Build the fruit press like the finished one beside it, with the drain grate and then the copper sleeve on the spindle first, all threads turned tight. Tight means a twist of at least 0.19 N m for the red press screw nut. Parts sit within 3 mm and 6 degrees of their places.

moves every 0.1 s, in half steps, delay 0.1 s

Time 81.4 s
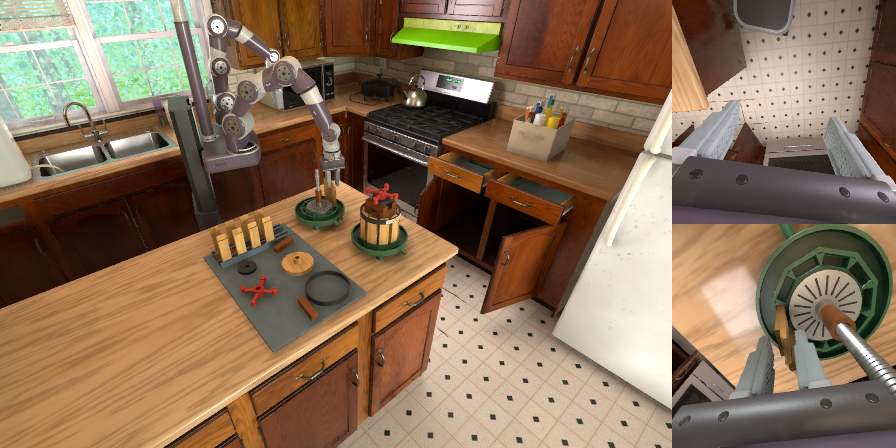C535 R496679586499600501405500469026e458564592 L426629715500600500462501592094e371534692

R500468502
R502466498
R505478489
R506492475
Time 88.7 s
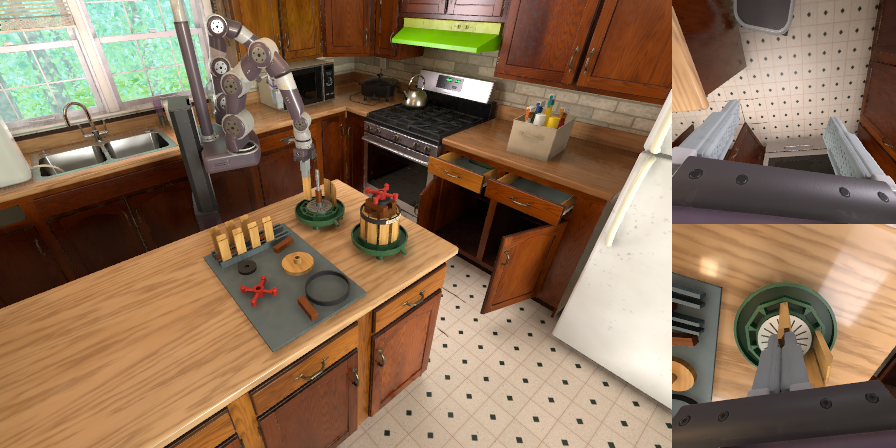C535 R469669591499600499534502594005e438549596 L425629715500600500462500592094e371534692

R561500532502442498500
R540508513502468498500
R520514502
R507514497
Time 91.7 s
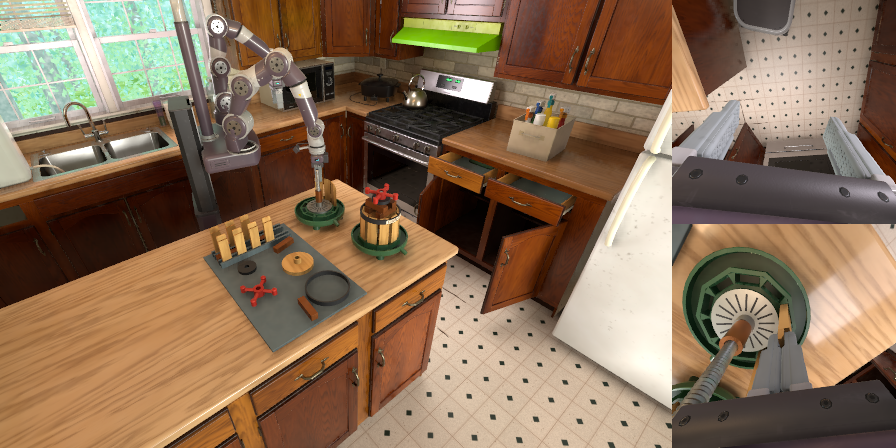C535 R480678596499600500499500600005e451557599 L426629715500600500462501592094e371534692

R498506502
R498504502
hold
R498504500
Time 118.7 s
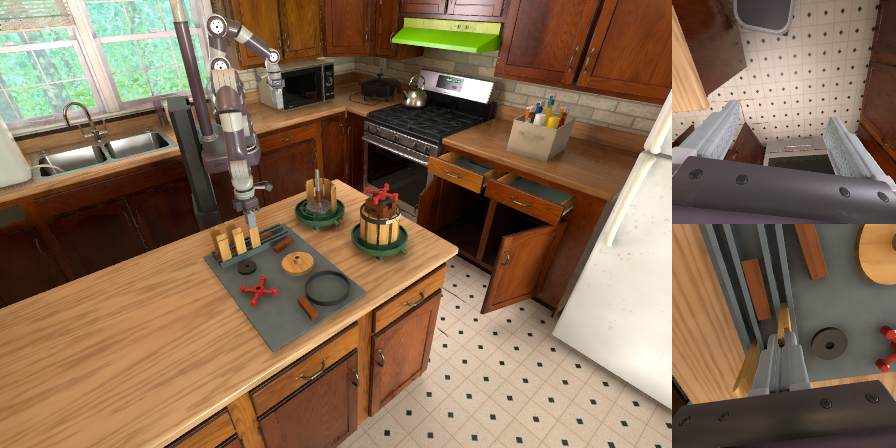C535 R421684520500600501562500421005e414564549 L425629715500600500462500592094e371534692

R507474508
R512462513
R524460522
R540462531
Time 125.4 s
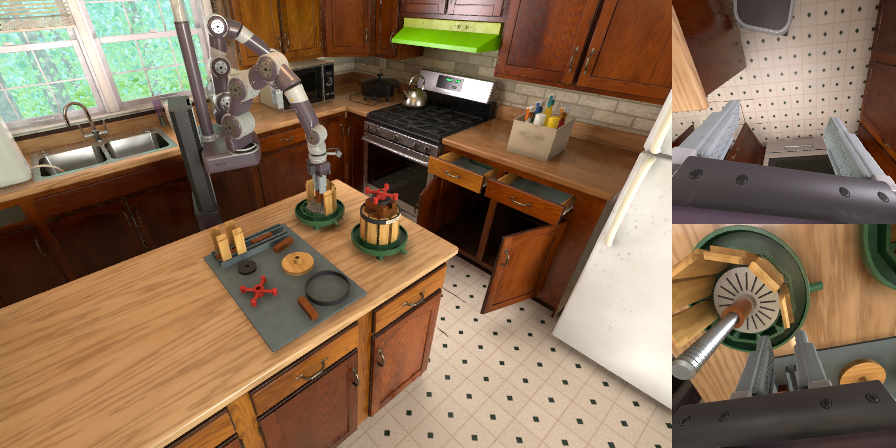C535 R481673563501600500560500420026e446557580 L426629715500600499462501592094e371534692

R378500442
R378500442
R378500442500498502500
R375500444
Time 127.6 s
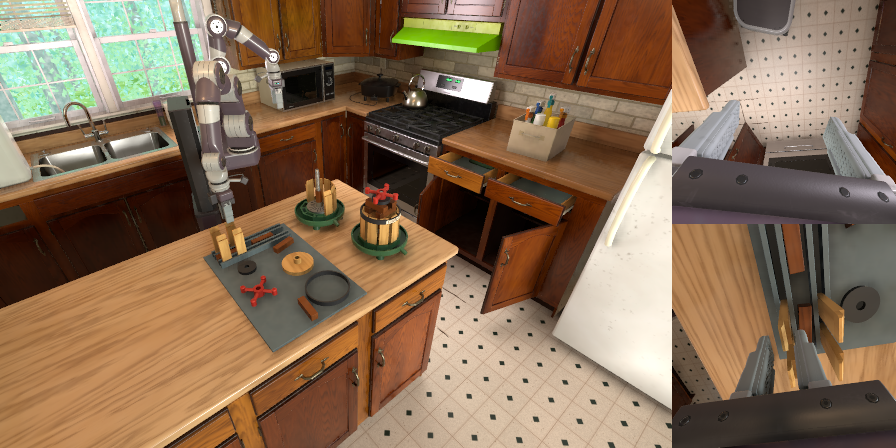C535 R399679523500600501561500421026e400558554 L425629715500600500462501592094e371534692

hold
hold
R500506502
R500514502
R500522502
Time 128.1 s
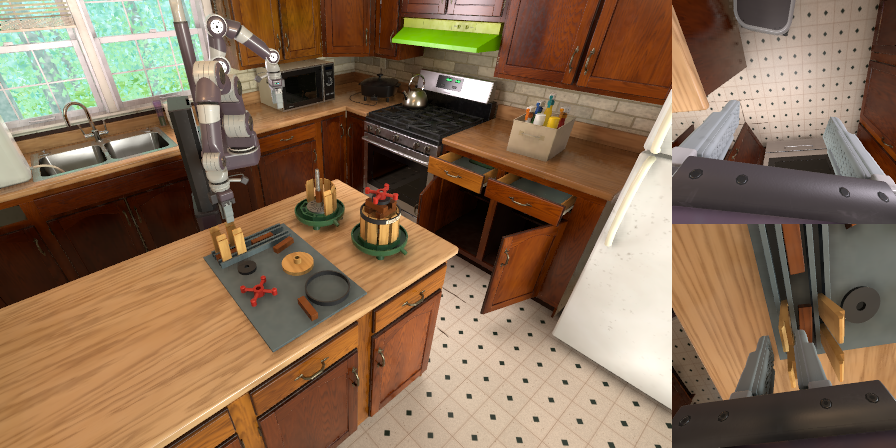C535 R399679524500600501561500421026e400559553 L425629715500600500462501592094e371534692

R500524500
R500518500
R500510502
hold
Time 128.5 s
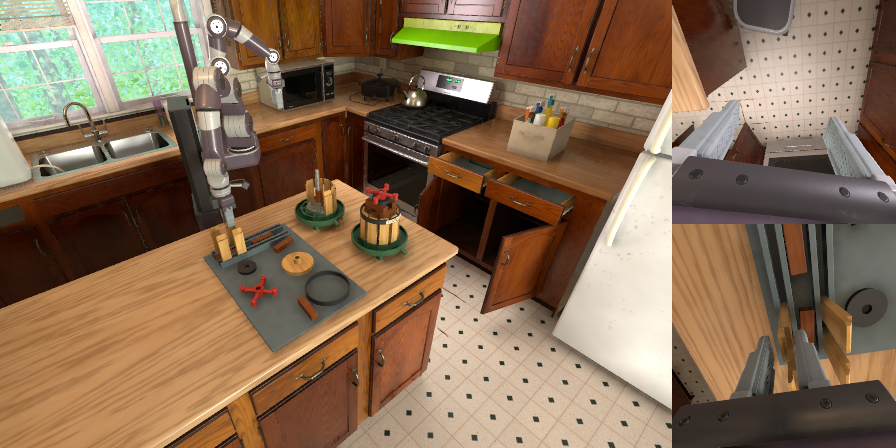C535 R399684523500600501561501421026e400562550 L425629715500600500462501592094e371534692

R500500502498500500474
R500498502
hold
hold
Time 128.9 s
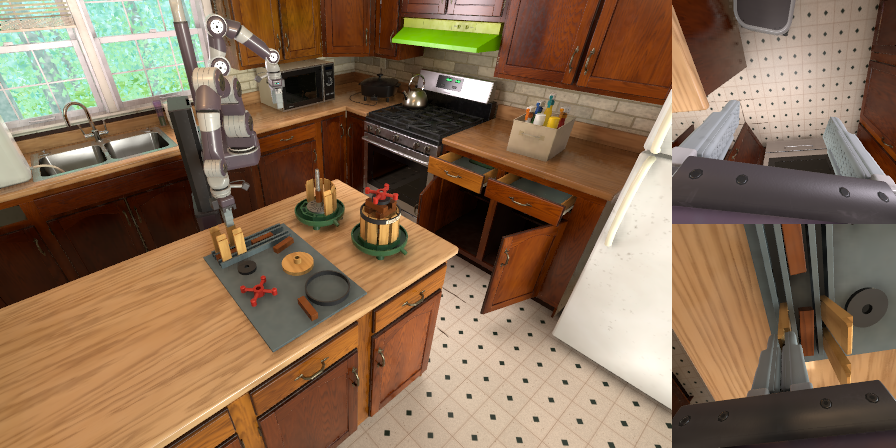C535 R399684523500600500561500421005e400563550 L425629715500600500462501592094e371534692

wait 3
R502494502
R502488502
R499474504
R501462504
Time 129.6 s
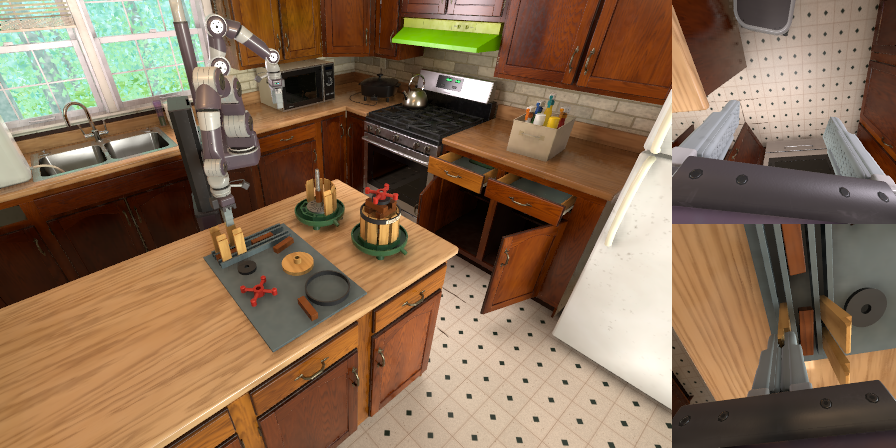C535 R399683523500600500561500421005e400562551 L425629715500600500462500592094e371534692

R508456510500496500500
R518458518502490500500
R532466530502468500500
R545472539500442500500
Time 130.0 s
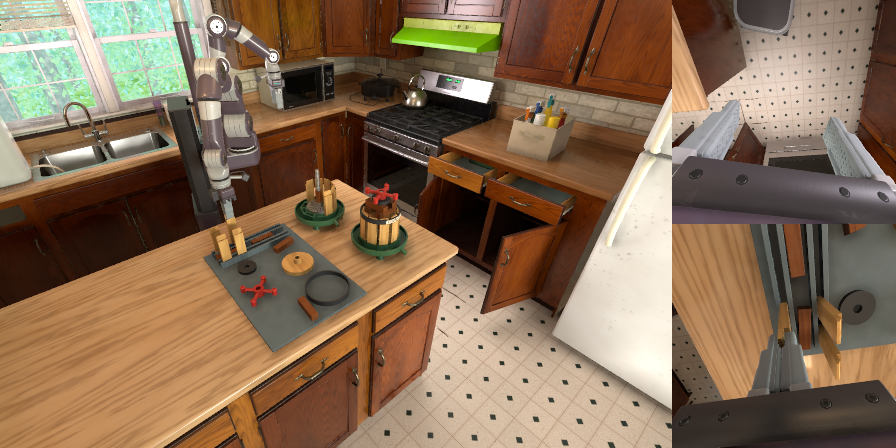C535 R401675525500600500564500423005e401556557 L425629715500600500462500592094e371534692

R554480551500416498500
R560486562500398498500
R563490569502390500500
R564494573502388500500
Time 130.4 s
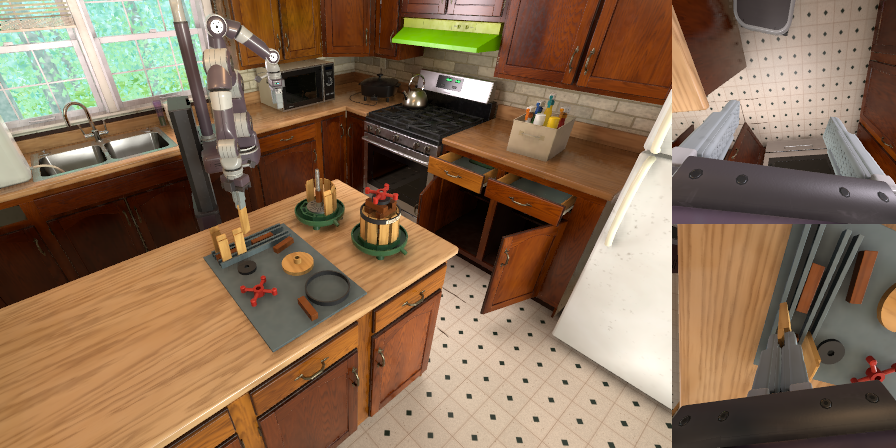C535 R412671535500600500595500469005e407551565 L425629715500600500462500592094e371534692

R563496575502388498500
R563496575502388498500
R563496575500388498500
R563496575500388498500
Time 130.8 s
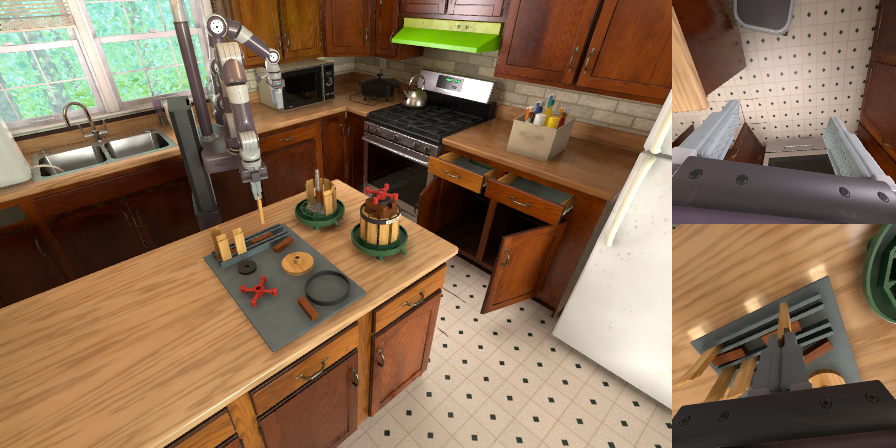C535 R425670550499600500588501547005e415548574 L425629715500600500462500592094e371534692

R563498575502388498500
R563498575502388498500
R563498575502388498500
R564498573502388498500
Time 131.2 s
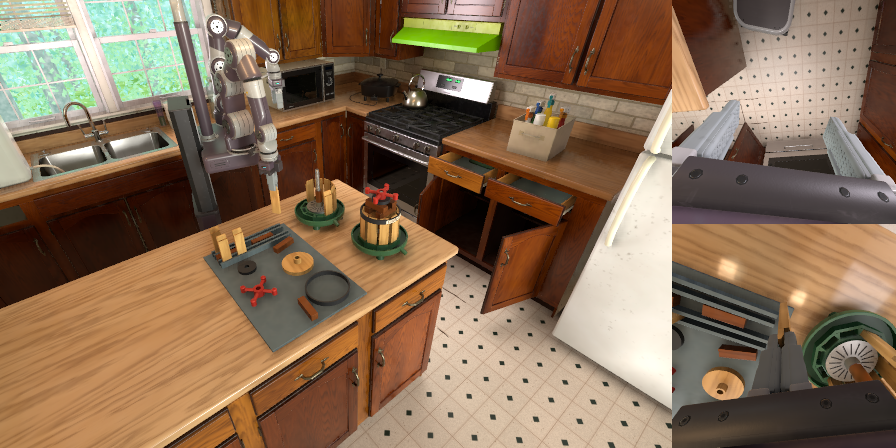C535 R438669565499600499526501597005e422547583 L425629715500600500462500592094e371534692

R564498573502388500500
R564498572502388498500
R556498562502390498500
R549500548502392498500
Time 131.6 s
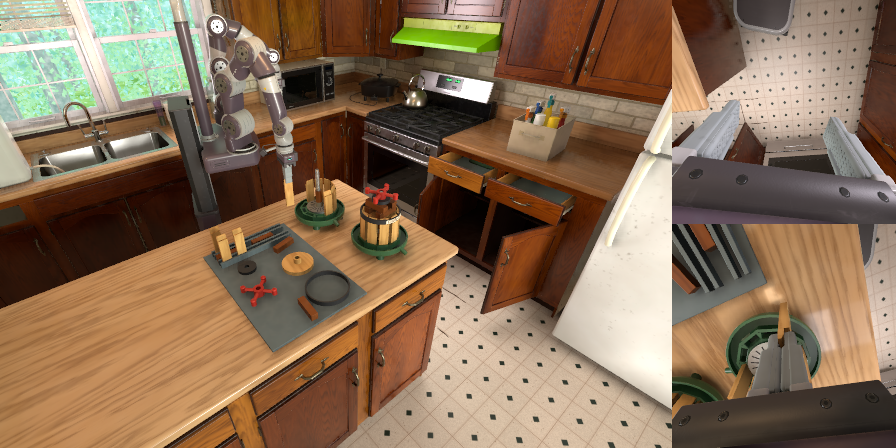C535 R451669580499600499448500585005e429547591 L425629715500600500462500592094e371534692

R541502526502410498500
R537504508502432498500
R536508496502462500500
R530510492500486500500
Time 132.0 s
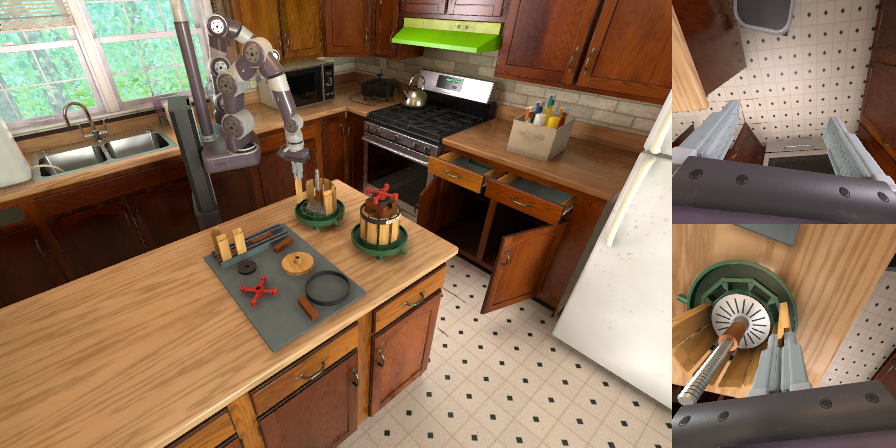C535 R460670586499600500407500536005e434548594 L425629715500600500462501592094e371534692

R518510494
R506506499
R500502500
hold
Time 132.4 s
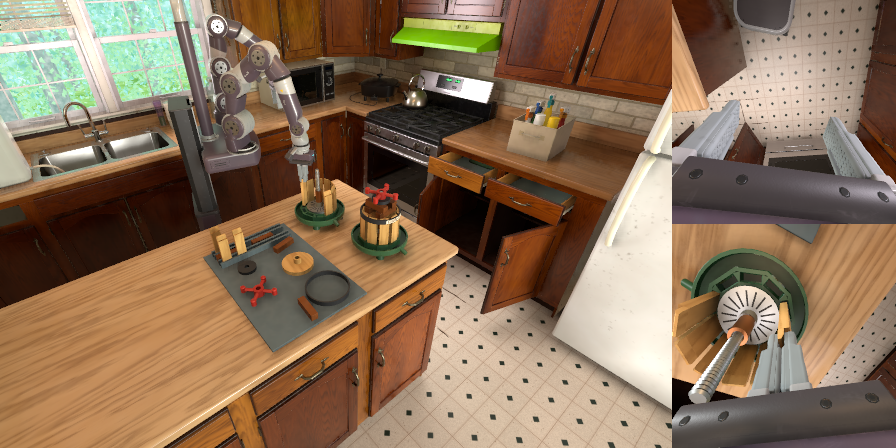C535 R465672585499600500405499530005e438551593 L426629715500600500462501592094e371534692

hold
hold
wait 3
R496498499
hold
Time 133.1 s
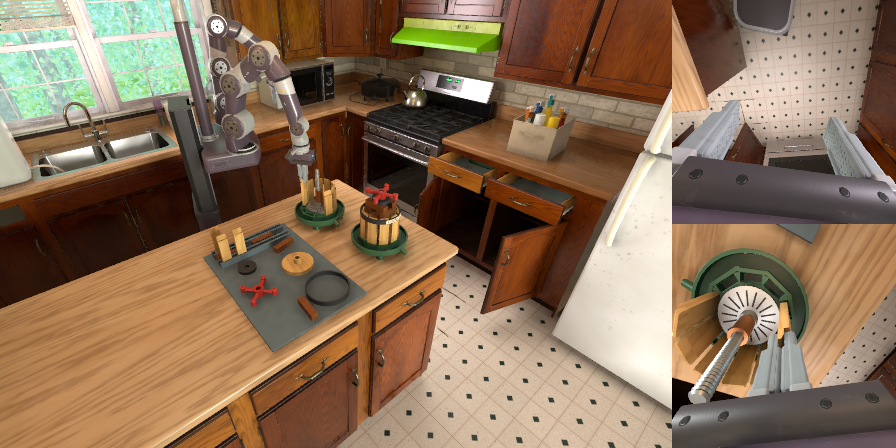C535 R465672585499600500405499530005e438551593 L425629715500600500462501592094e371534692

R498498500
hold
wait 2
R498502502
R498506502502500500500
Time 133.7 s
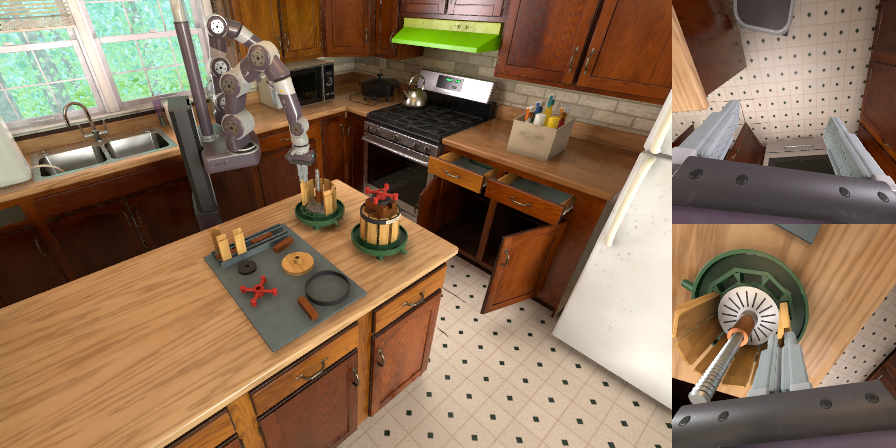C535 R465672585499600500405499530005e438551592 L425629715500600500462501592094e371534692

R498510500
R498510500
R498510500
R498510502
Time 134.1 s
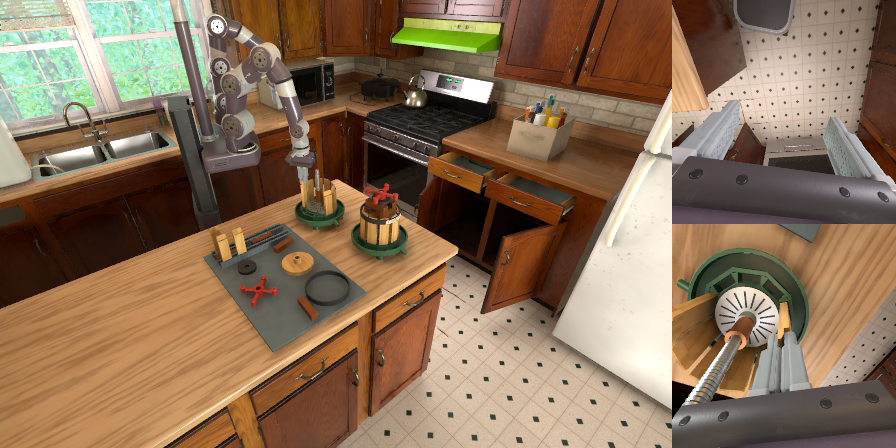C535 R465674585499600501405499530005e440552592 L425629715500600500462501592094e371534692

R498510502
R498510502
R498510500
R500510500
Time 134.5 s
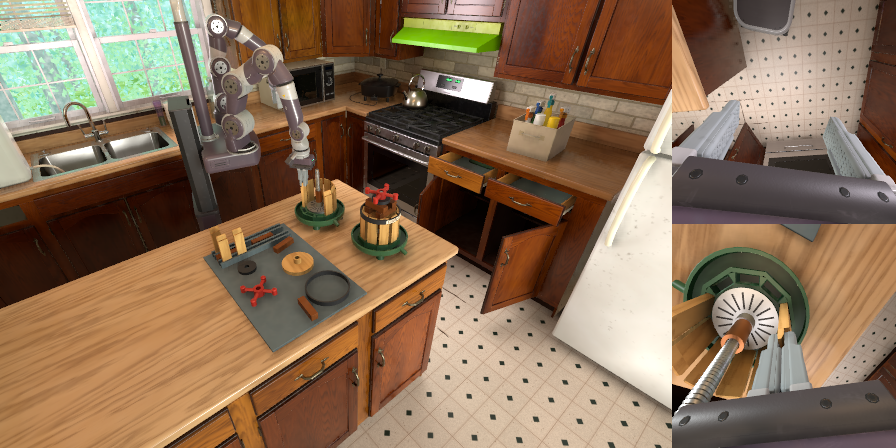C535 R465677585499600501405499530005e442554591 L425629715500600500462501592094e371534692

R500510500
R498508500
R498506500
hold
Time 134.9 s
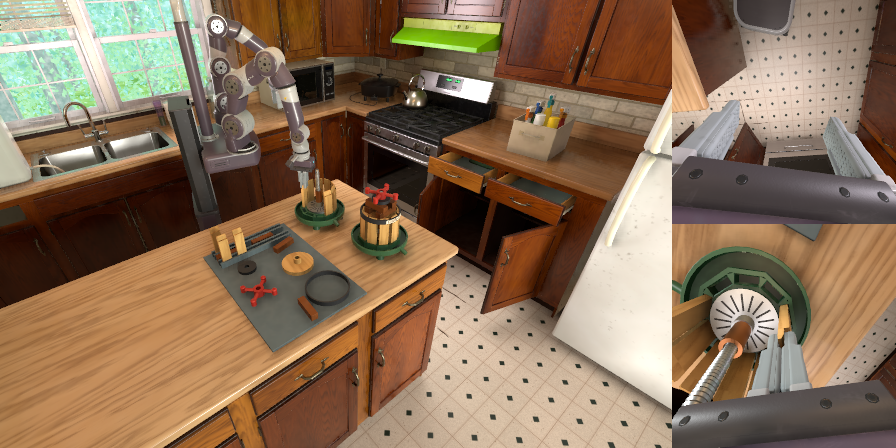C535 R465679585499600501405499530005e444556591 L425629715500600500462501592094e371534692

R498502502
hold
hold
R500498500500500500500
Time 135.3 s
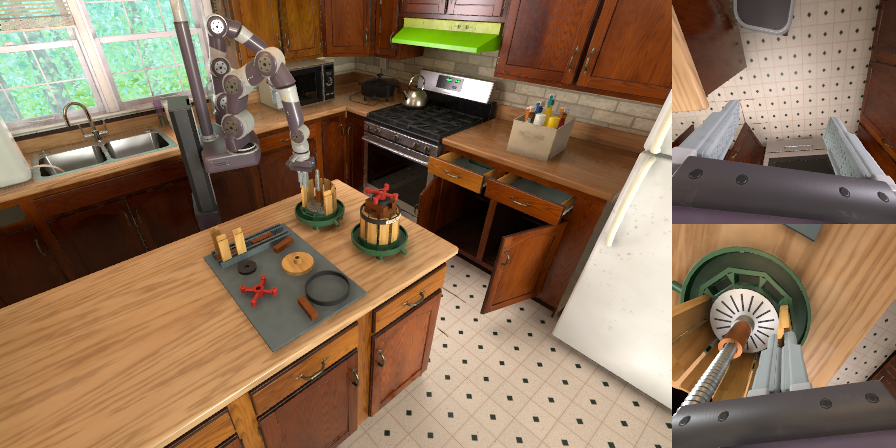C535 R465679585499600500405499530005e444556591 L425629715500600499462501592094e371534692

hold
hold
hold
R498500500500500498521
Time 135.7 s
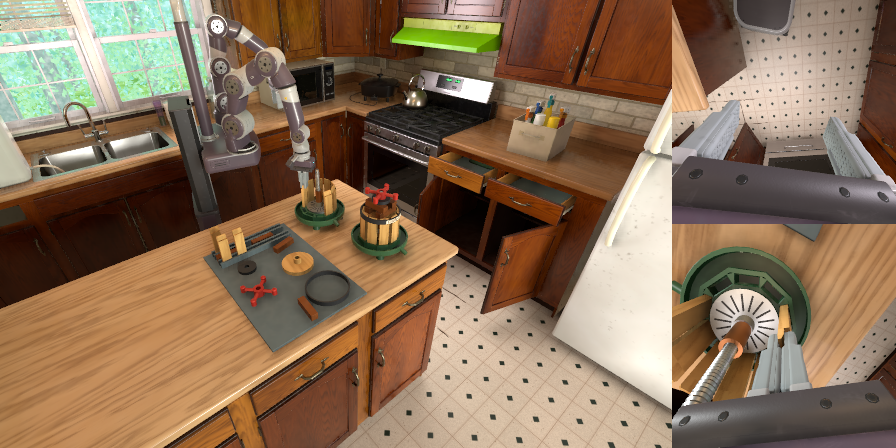C535 R465679585499600500405499530005e444556591 L425629715500600500462501592094e371534692

hold
hold
hold
hold
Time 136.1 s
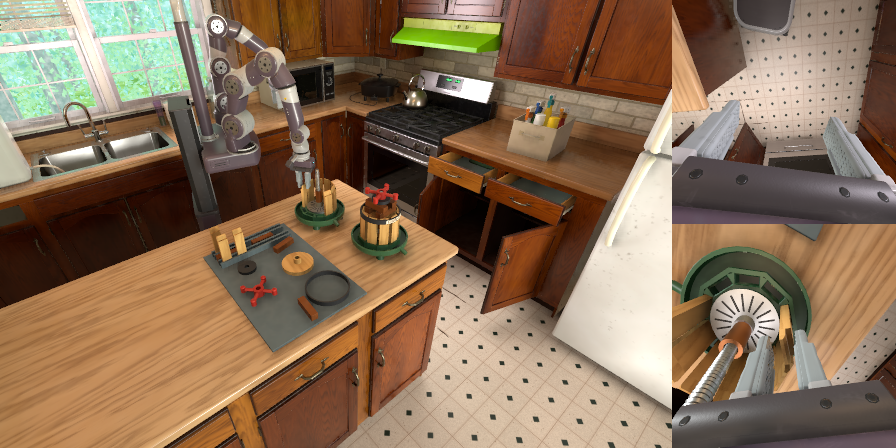C535 R465679585499600501405499530026e444556591 L425629715500600500462501592094e371534692

R498492502
R498486502
R491474494
R483464482
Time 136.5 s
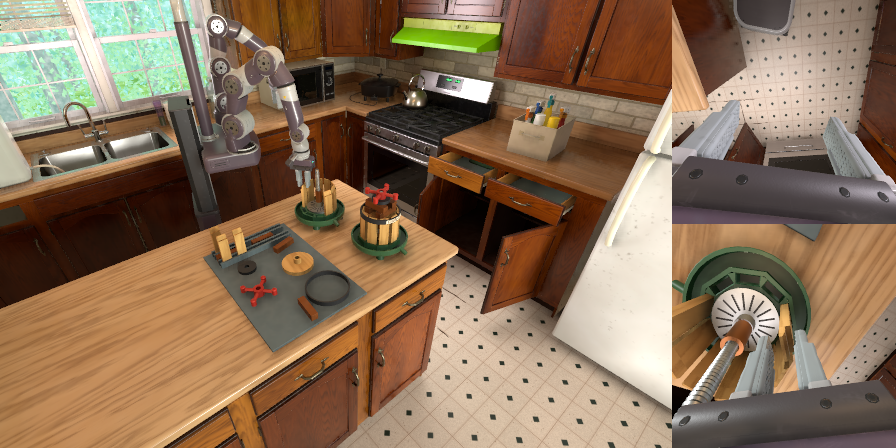C535 R465678585499600500405499530026e443555591 L425629715500600500462501592094e371534692

R467470456500502500500
R446486429500504500500
R430496409500512502500
R422500397498518502500
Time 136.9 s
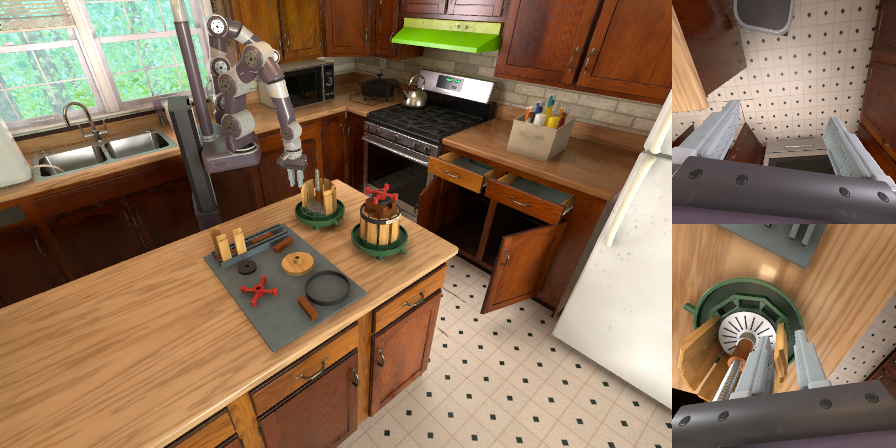C535 R457673574500600501405500532026e435551587 L425629715500600499462501592094e371534692

R417500394498524502500
R417500394498526502500
R417500394498526502500
R417500394498528502500
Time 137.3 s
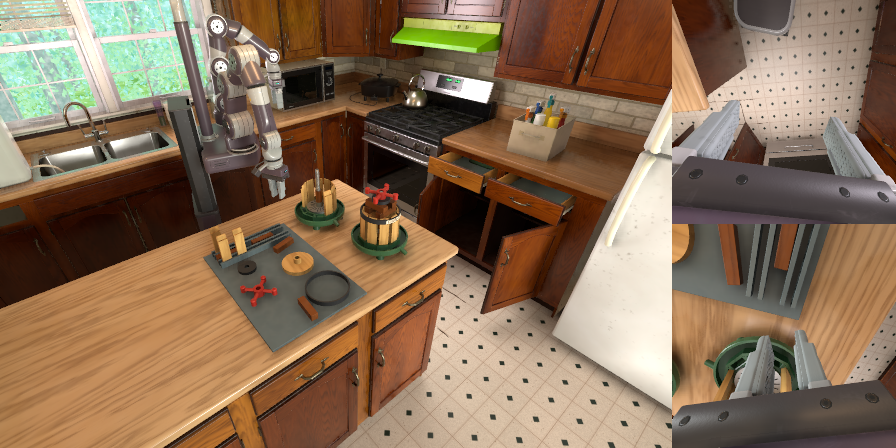C535 R440673552500600501412500548026e425551574 L425629715500600499462501592094e371534692

R417502394498528502500
R417504392497528503500
R419506394497526503500
R420508396498526502500
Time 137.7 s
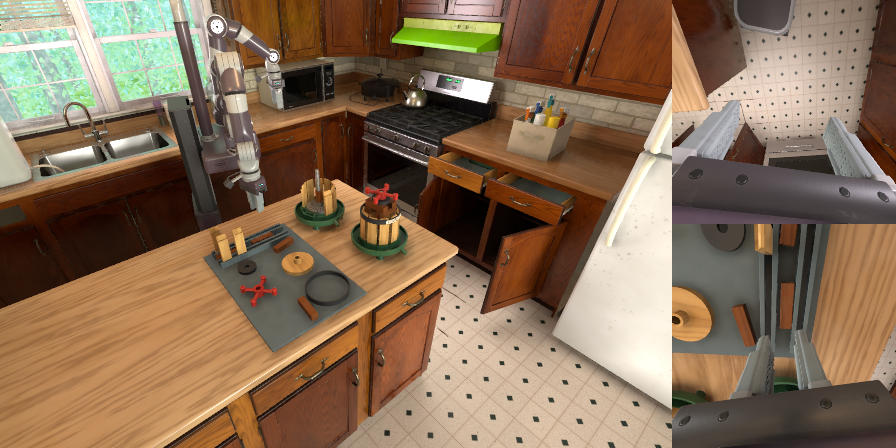C535 R424674529501600501424500564026e415554561 L425629715500600499462501592094e371534692

R430512411498526502500
R444514428498526502500
R466514458498520502500
R484516480498512502500
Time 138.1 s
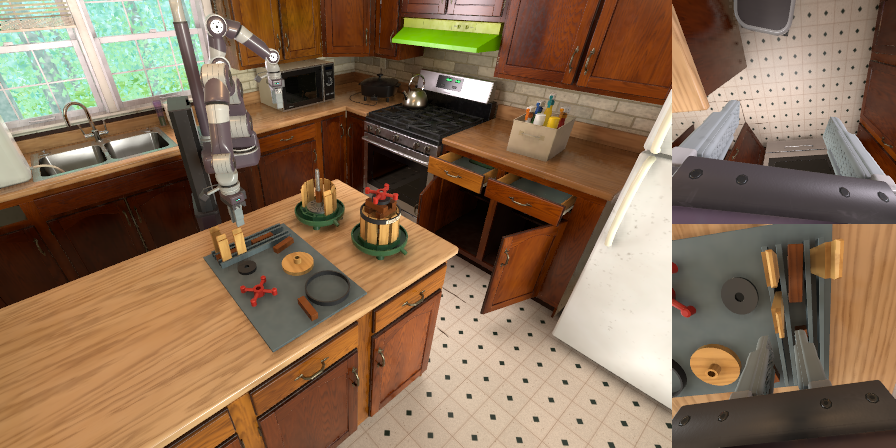C535 R410676512501600501436500577026e407560550 L425629715500600500462501592094e371534692

R495512495
hold
hold
R500500502
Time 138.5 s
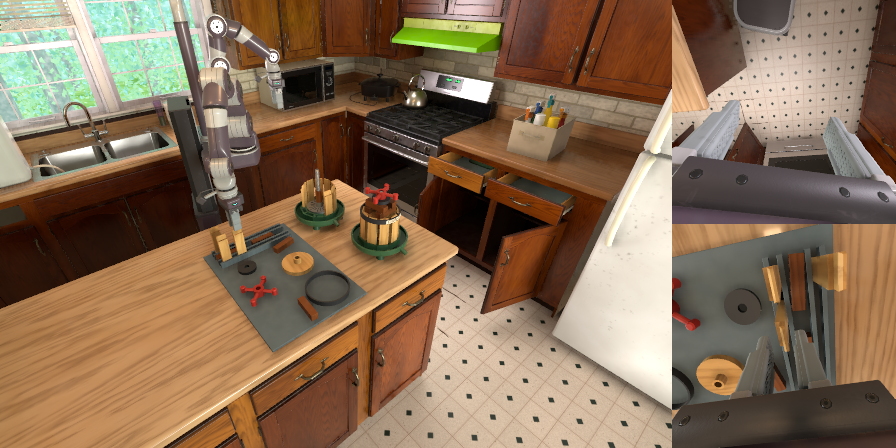C535 R409678511500600500439500579026e406562548 L425629715500600500462501592094e371534692

hold
hold
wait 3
R501498504
hold
